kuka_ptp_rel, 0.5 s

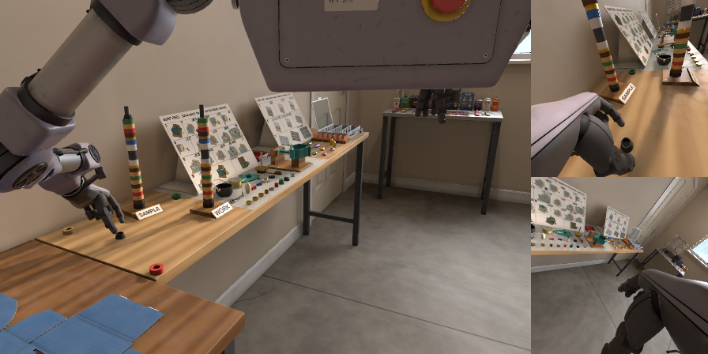R joints -39 132 134 18 -36 119, 465 -290 305, 0 0 -100, 100 0 0, 96, tips 15 -12 123, 26 105 124, 5 106 125, -16 106 122, -40 102 103. L joints -8 49 83 71 -41 2, 431 521 42, 3 -37 -93, -98 -18 4, 29, tips 15 -16 124, 23 -77 126, 5 -44 74, -11 -40 66, -27 -38 59. Torso joints 518. Base. Camera -470 116 445, 95 1 -30, 0 -100 -2

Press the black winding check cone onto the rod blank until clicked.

R: PTP_REL {A1 0.01, A2 -0.03, A3 0.01, A4 0.02, A5 -0.01, A6 -0.05}
L: PTP_REL {A1 3.09, A2 -3.12, A3 -4.99, A4 0.25, A5 -0.71, A6 -4.94}
L: GRIP(12.8)
L: SET_thumb({thumb_x 0.0, thumb_y -11.9, thumb_z 0.1})
L: SET_index({index_x -1.3, index_y 11.9, index_z 0.0})
